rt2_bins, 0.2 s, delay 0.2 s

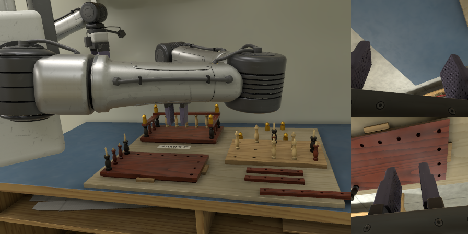R 402 -26 142, -1 0 -100, 71 -71 0, 27. L 321 404 293, 0 0 -100, 0 -100 0, 94. Base. Camera 24 -777 379, 43 86 -26, 88 -46 -8

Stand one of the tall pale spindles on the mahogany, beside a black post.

0 165 119 125 128 128 128 182 128 128 128 128 128 128 0 128 128 128
